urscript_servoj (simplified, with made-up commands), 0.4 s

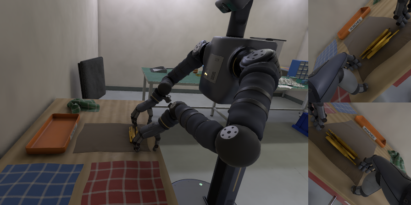R joints 27 41 -65 130 7 -82 64, 403 -102 816, 4 1 -100, 99 16 4, 54, tips 15 12 125, 21 81 125, 4 82 126, -12 82 121, -28 84 110. L joints 54 47 -94 130 13 -75 82, 408 114 816, 3 -1 -100, -98 19 -4, 54, tips 15 -13 124, 21 -82 126, 4 -82 126, -13 -82 122, -28 -84 109. Torso joints 698. Base. Camera 529 771 1279, -19 -91 -36, -98 16 9
right: servoj([0.4747, 0.7157, -1.1430, 2.2647, 0.1151, -1.4309, 1.1178])
right: rq_move(112)
right: set_thumb([0.015, 0.012, 0.125])
right: set_index([0.021, 0.081, 0.125])
right: set_middle([0.004, 0.082, 0.126])
right: set_ring([-0.012, 0.082, 0.121])
right: set_little([-0.028, 0.084, 0.110])
left: servoj([0.9369, 0.8219, -1.6338, 2.2610, 0.2184, -1.3157, 1.4379])
left: rq_move(111)
left: set_thumb([0.015, -0.013, 0.124])
left: set_index([0.021, -0.082, 0.126])
left: set_middle([0.004, -0.082, 0.126])
left: set_ring([-0.013, -0.082, 0.122])
left: set_little([-0.028, -0.084, 0.109])
set_torso([0.698])
set_base([0.000, 0.000, 0.0000])

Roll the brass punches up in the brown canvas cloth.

right: servoj([0.4771, 0.7098, -1.1427, 2.2491, 0.1148, -1.4218, 1.1143])
right: rq_move(168)
right: set_thumb([0.015, 0.024, 0.125])
right: set_index([0.021, 0.069, 0.126])
right: set_middle([0.004, 0.070, 0.126])
right: set_ring([-0.012, 0.070, 0.121])
right: set_little([-0.027, 0.073, 0.110])
left: servoj([0.9366, 0.8184, -1.6324, 2.2473, 0.2137, -1.3039, 1.4367])
left: rq_move(170)
left: set_thumb([0.015, -0.025, 0.125])
left: set_index([0.021, -0.070, 0.126])
left: set_middle([0.004, -0.070, 0.126])
left: set_ring([-0.013, -0.070, 0.122])
left: set_little([-0.027, -0.074, 0.109])
